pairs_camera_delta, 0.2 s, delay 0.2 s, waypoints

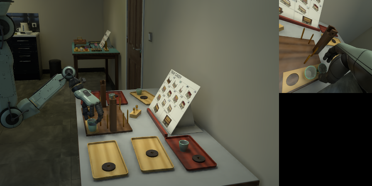R -249 133 1395, -2 95 31, 88 16 -45, 56, tips 19 19 149, 31 93 150, 8 94 150, -13 48 80. Base. Camera 648, 2 -95 -31

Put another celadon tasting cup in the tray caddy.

position x=-21 y=-71 z=+56 rotation rx=+2.2 ry=-8.6 rz=-5.1 grip=+2 thumb thumb_x=+0 thumb_y=+0 thumb_z=+0 index index_x=+0 index_y=+0 index_z=+0 middle middle_x=-1 middle_y=+1 middle_z=+0 ring ring_x=+0 ring_y=+0 ring_z=+0 | base forward=+0 left=+0 turn_left=+0.0
